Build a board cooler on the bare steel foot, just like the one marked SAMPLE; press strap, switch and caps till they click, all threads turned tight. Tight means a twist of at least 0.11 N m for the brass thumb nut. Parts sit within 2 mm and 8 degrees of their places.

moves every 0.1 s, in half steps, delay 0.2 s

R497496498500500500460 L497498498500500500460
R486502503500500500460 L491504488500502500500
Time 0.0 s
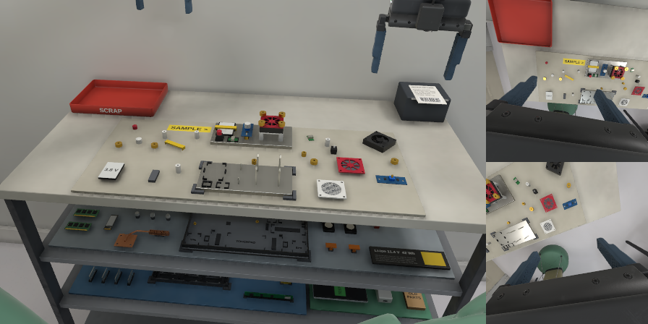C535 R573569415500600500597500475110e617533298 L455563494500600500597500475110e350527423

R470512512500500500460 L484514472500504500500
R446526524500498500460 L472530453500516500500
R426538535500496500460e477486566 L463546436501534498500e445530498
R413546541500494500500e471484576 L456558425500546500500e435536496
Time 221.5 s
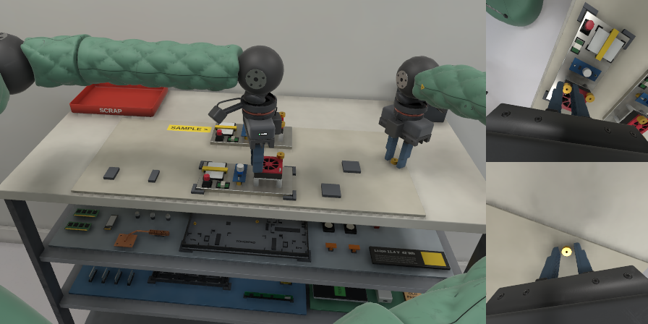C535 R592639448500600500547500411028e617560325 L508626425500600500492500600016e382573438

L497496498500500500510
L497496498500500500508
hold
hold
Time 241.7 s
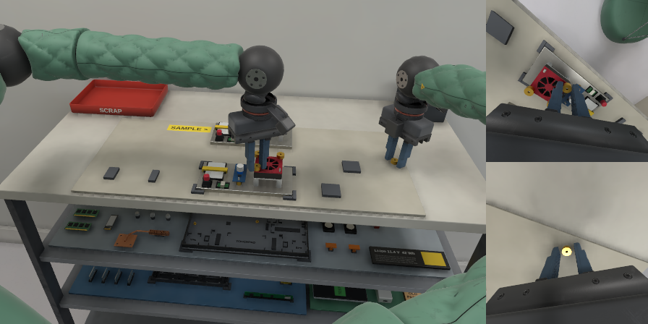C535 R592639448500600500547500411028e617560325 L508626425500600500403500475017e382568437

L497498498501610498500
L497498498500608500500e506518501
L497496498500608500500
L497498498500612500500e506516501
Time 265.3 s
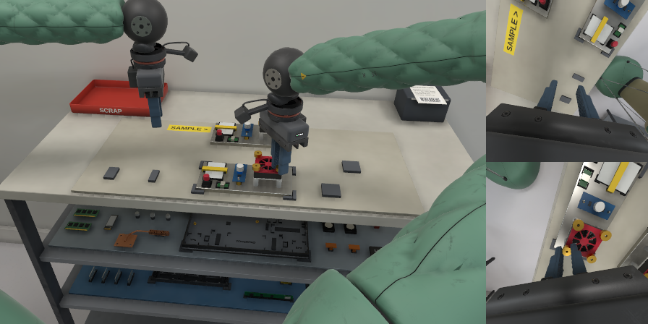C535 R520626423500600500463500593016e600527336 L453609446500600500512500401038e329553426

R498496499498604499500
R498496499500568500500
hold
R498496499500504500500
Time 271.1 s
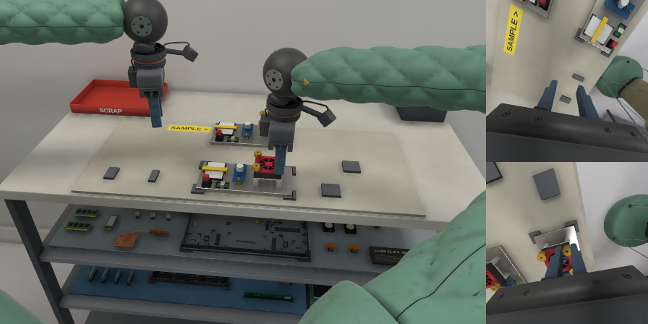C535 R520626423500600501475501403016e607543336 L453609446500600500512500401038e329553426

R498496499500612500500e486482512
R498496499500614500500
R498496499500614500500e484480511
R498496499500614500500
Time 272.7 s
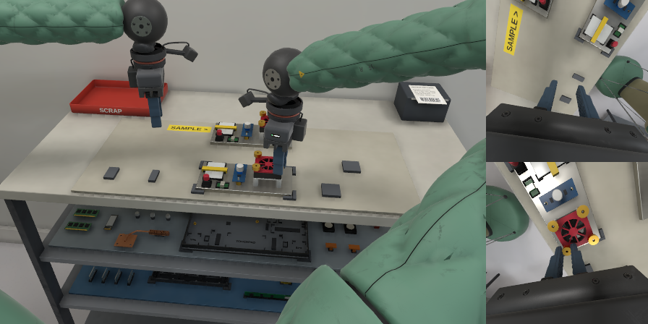C535 R520626423500600500539500592016e597521336 L453609446500600500512500401038e329553426

hold
R498496499502500501510
R498496499500498500508
R498496499500498500500
hold
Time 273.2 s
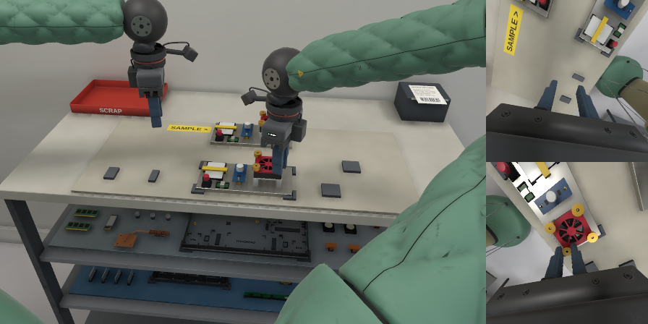C535 R520626423500600500543500590016e596520336 L453609446500600500512500401038e329553426

R499496497500492500500
R499496497500454500500e503516511
R499498497500412500500
R498498499500392500500
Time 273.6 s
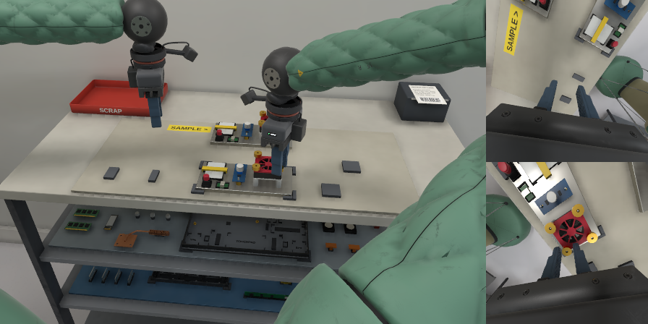C535 R520626423500600499541500591024e596520336 L453609446500600500512500401038e328553426

R498498499500388500500e516540512
R499498497500388500500
R499496497500388500500e512534512
R499498497500388500500
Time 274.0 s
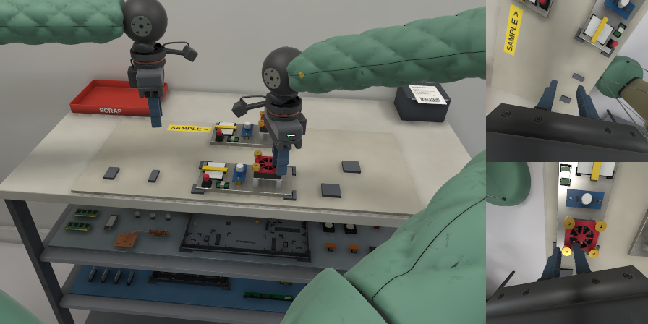C535 R520626423500600499470501595024e600526336 L453609446500600500512500401038e328553426

R498496499500386500500e506530513
R498498499500388500500
R498496499500386500500e507530511
R498498499500388500500
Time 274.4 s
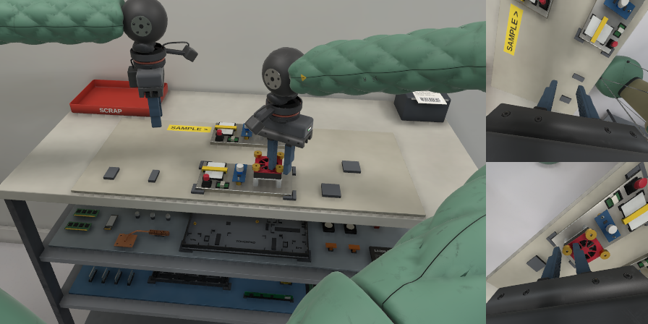C535 R520626423501600500410501543024e603532336 L453609446500600500512500401038e328553426

R498496499500386500500e506528510
R499498497500384500500
R498496499500384500500e506526510
R498496499500386500500
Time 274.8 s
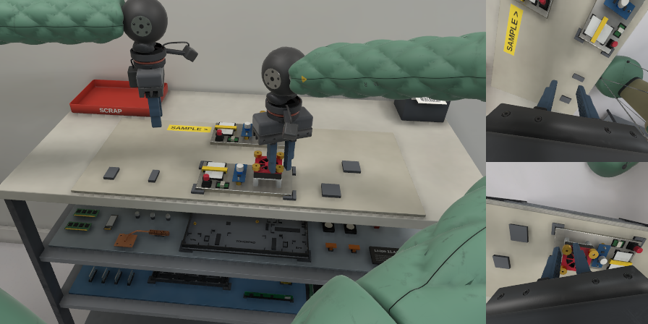C535 R520626423501600500408501462024e605538336 L453609446500600500512500401038e328553426

R497498498500388500500e503524511
R497500498500388500500
R498496499500388500500e504526509
R499496497500386500500e501520510
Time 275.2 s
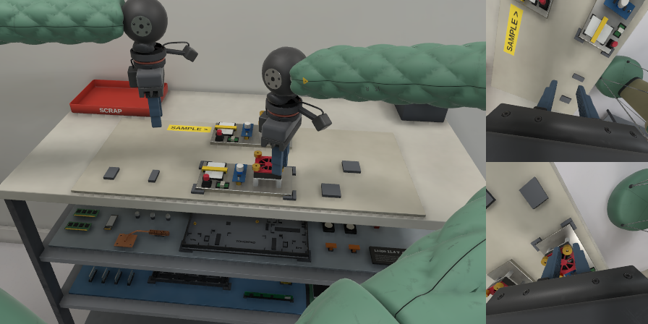C535 R520626423500600500468501405024e607542336 L453609446500600500512500401038e328553426

R499496497500386500500
R498498499500388500500e499522513
R498498499500388500500
R498496499500386500500e500522512
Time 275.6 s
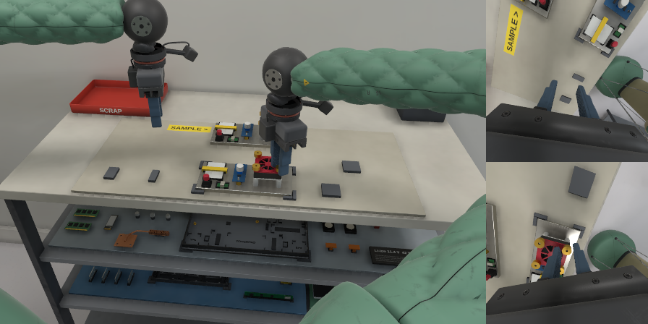C535 R520626423500600501548501412024e608546336 L453609446500600500512500401038e328553426

R498498499500384500500
R498498499500388500500e497518512
R497496498500394500500
R498496496500432500500
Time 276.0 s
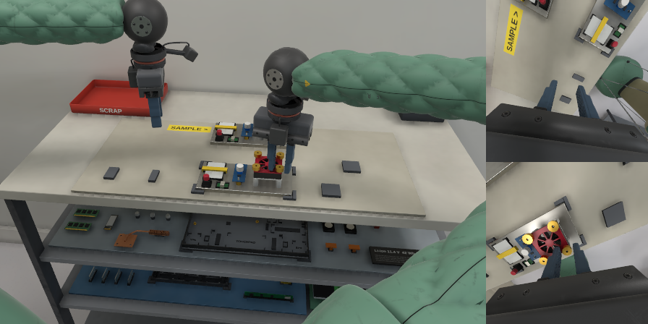C535 R520626423499600500597501477024e609550336 L453609446500600500512500401038e328553426

R499498497500476500500
hold
hold
R498496499501500498483
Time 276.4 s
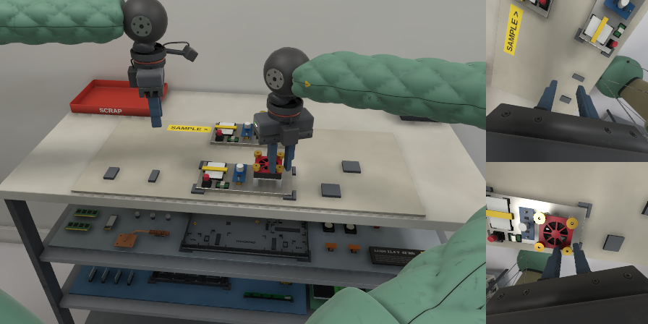C535 R520626423499600500596501527024e610552336 L453609446500600500512500401038e328553426

hold
hold
hold
R498496499500508500500
R498496499500548500500e494496510
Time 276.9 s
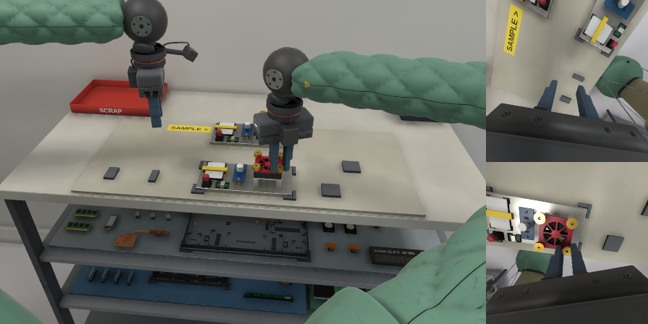C535 R520626423500600500596500527016e610552336 L453609446500600500512500401038e328553426

R498496499500588500500
R498496499500610500500e492488509
R498496499500614500500
R498496499500614500500e490486508
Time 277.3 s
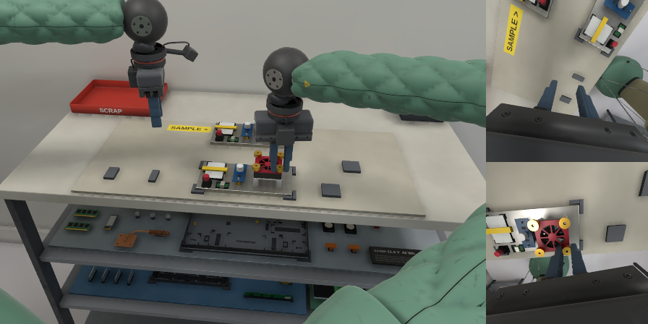C535 R520626423500600500600500495016e610551336 L453609446500600500512500401038e329553426

R498496499500612500500
R498496499500614500500e489484510
R498496499500612500500
R498496499500614500500e489484510
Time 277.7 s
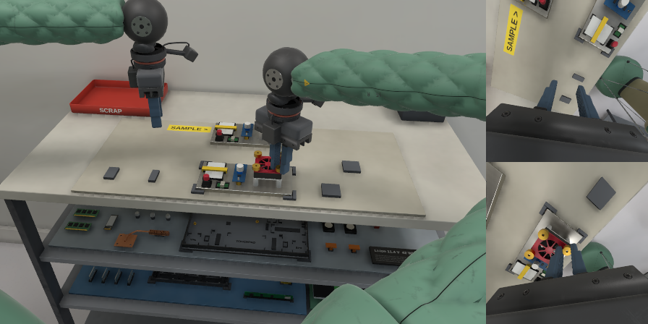C535 R520626423500600500563500422016e608547336 L453609446500600500512500401038e329554426

R498496499500614500500
R498496499500612500500e489486510
R498496499500612500500
R498496499500614500500e487482511
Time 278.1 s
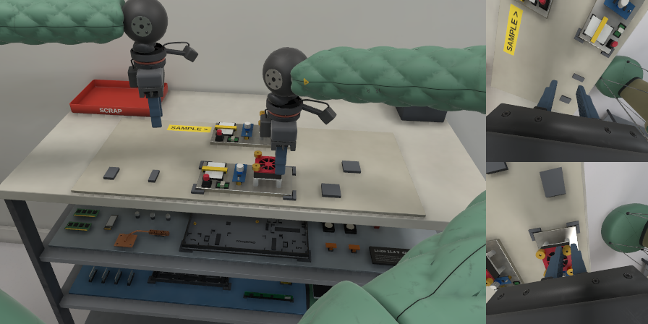C535 R520626423500600500484500401016e607543336 L453609446500600500512500401038e329553426

R498496499500616500500
R498496499501612498500e487482511
R498496499501614498500
R498496499500614500500e484478511
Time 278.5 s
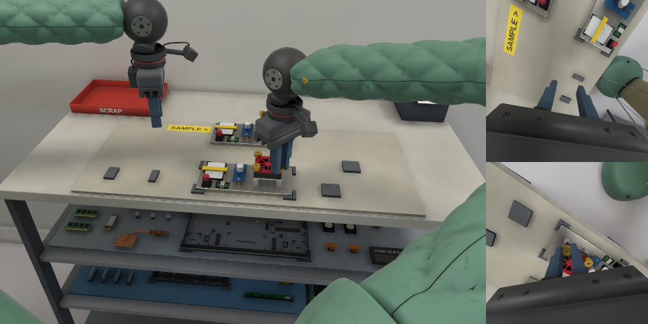C535 R520626423500600500417500445016e606539336 L453609446500600500512500401038e329553426

R498496499500616500500
R498496499500614500500e481476512
R498496499500616500500
R498496499500614500500
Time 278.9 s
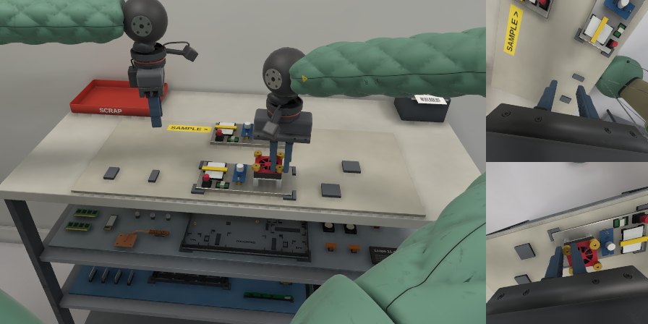C535 R520626423500600500403500524016e604534336 L453609446500600500512500401038e329553426

R498496499498614499500e480476514
R498496499498618499500
R498496499501614498500e477470512
R498496499501618498500
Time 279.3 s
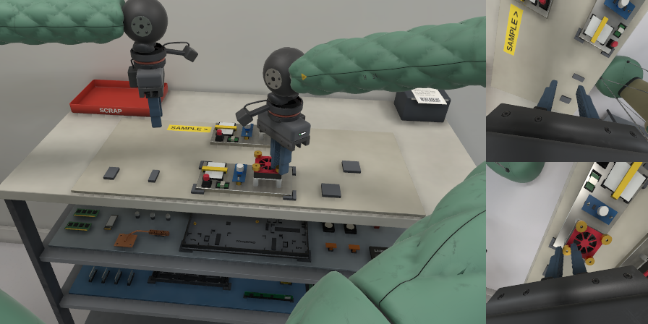C535 R520626423500600499453500588016e601528336 L453609446500600500512500401038e329553426

R498496499500608500500e476472513
R498496499500570500500
R498496499500526500500
R498496499500506500500
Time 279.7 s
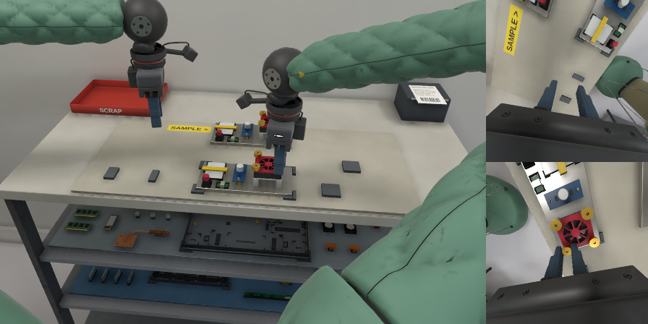C535 R520626423500600500532500595016e597521336 L453609446500600500512500401038e329553426

hold
hold
R498496499500502500510
R498496499500502500508
hold
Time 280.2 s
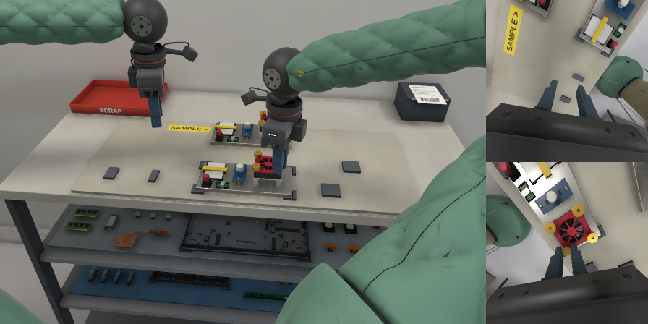C535 R520626423500600500542500591016e596520336 L453609446500600500512500401038e329553426

hold
R499496497500494500500
R499496497500456500500
R499498497500416500500
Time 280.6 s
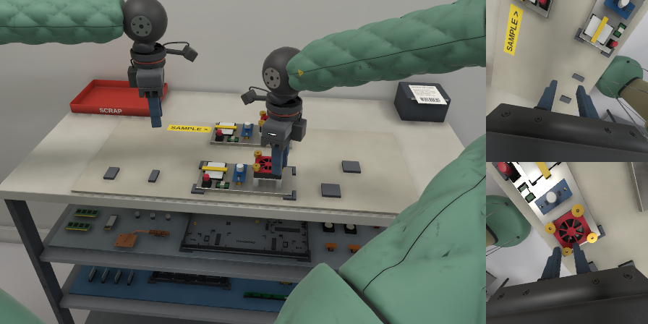C535 R520626423500600500543500591024e596520336 L453609446500600500512500401038e328553426

R499498497500398500500e513538513
R498498499500396500500
R498498499500394500500e512534512
R498496499500392500500
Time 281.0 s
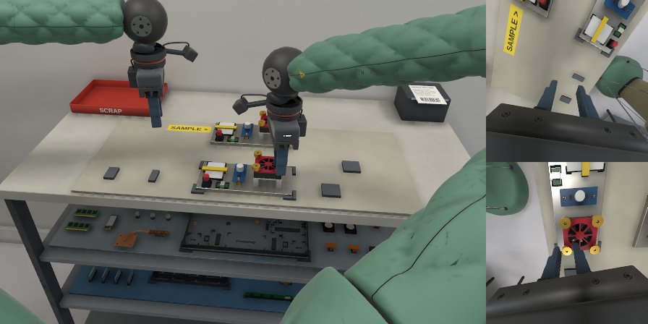C535 R520626423500600499485501599024e599525336 L453609446500600500512500401038e328553426

R499496497500392500500e510532511
R499498497500400500500
R498498499500436500500
hold
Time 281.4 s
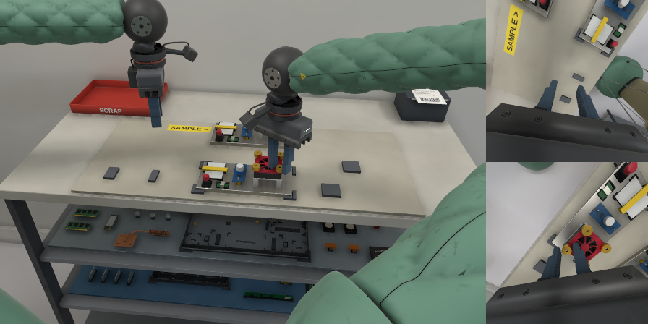C535 R520626423500600499419501559024e602531336 L453609446500600500512500401038e328553426

hold
hold
R498498496502500501483
hold
R498496499500500500500
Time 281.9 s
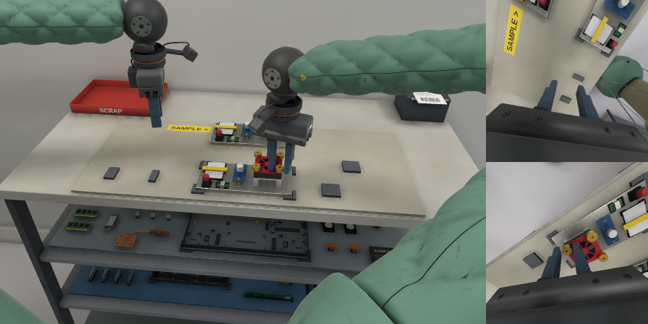C535 R520626423501600499410501543024e603533336 L453609446500600500512500401038e328553426

hold
hold
hold
R498496499500524500500
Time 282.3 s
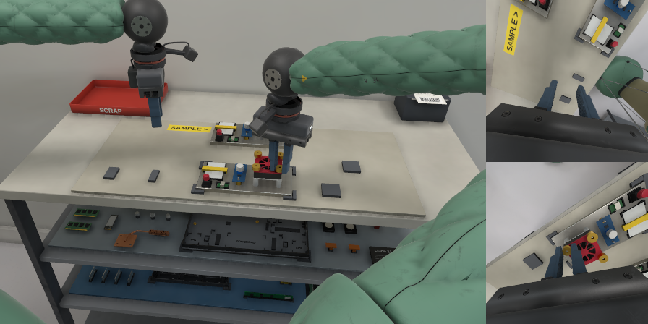C535 R520626423500600500410500543016e603533336 L453609446500600500512500401038e329553426

R498496499500564500500e486486512
R498496499500572500500
R498496499501542498500
hold
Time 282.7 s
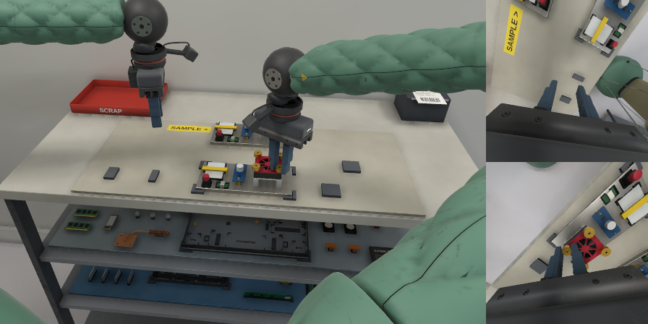C535 R520626423500600499425500566017e603532336 L453609446500600500512500401038e329553426

R498496499500502500500
hold
R498496499500500500526
hold
hold
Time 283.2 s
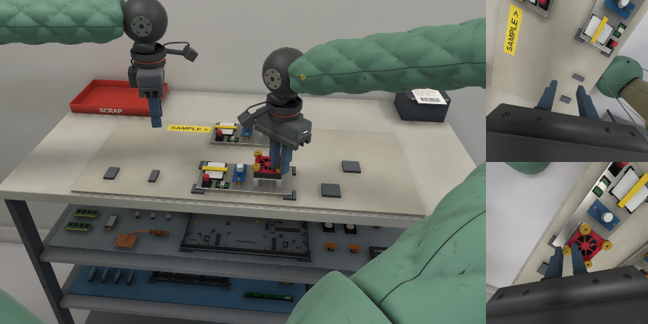C535 R520626423500600500432500573017e602530336 L453609446500600500512500401038e328553426

hold
R499486497
R499466497
R504450498500492500500
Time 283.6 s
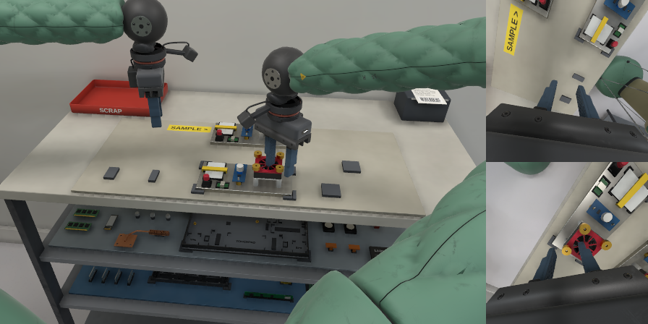C535 R520626423500600500432500573043e602530336 L453609446500600500512500401038e328553426

R514440497500482500500
R526442495500472500500e510496480
R535444495500464500500e512500477
R538448495500462500500e514506476
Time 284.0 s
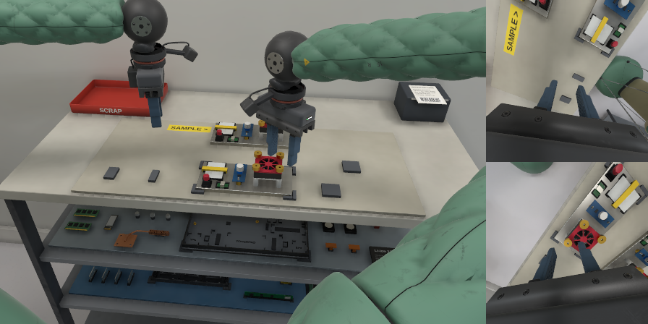C535 R521617423500600500428500569043e603528332 L453609446500600500512500401038e328553426

R543448495500460500500
R544450493500462500500
R544452493500462500500
R546454493501462498500
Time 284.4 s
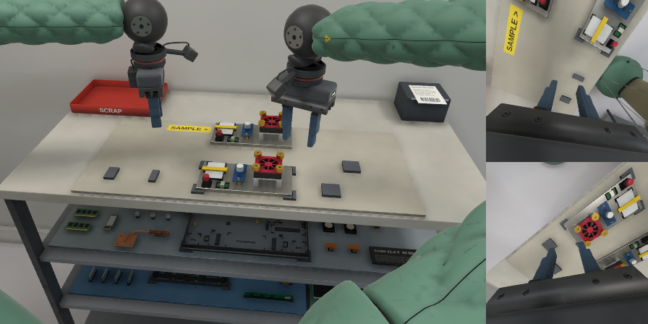C535 R530606422500600500412500547043e607528324 L453609446500600500512500401038e328553426

R548462494499462497500
R544472493498470499500e511510486
R531490495500484500500e506508494
R518500497500494500500
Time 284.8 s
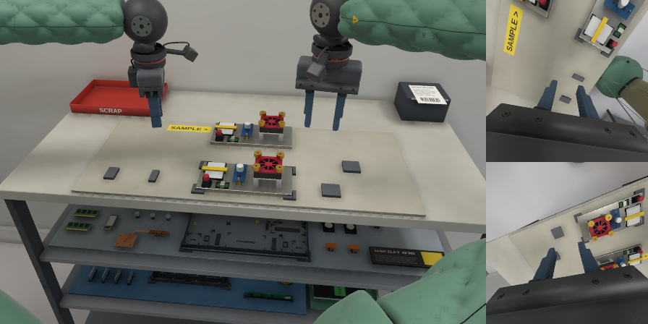C535 R540597421500600500402500520043e611531317 L453609446500600500512500401038e328553426

hold
hold
hold
hold
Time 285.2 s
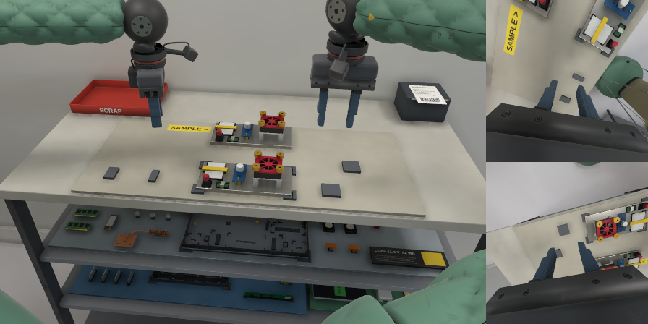C535 R545597421500600500401500513043e613532314 L453609446500600500512500401038e328553426

hold
hold
hold
hold
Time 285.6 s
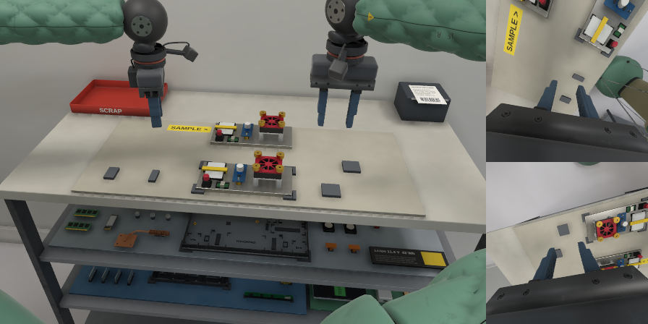C535 R545597421500600500401500513043e613532314 L453609446500600500512500401038e328553426

hold
hold
hold
hold
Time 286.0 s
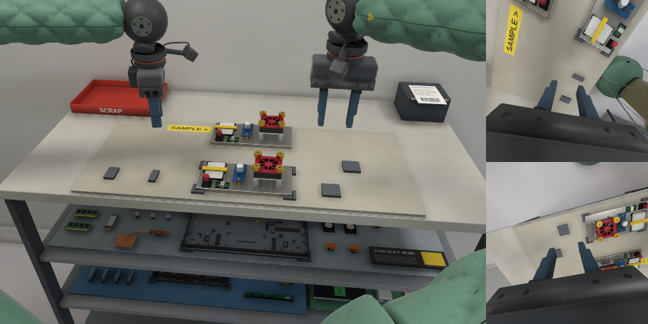C535 R545597421500600500401500513043e613532314 L453609446500600500512500401038e328553426

done
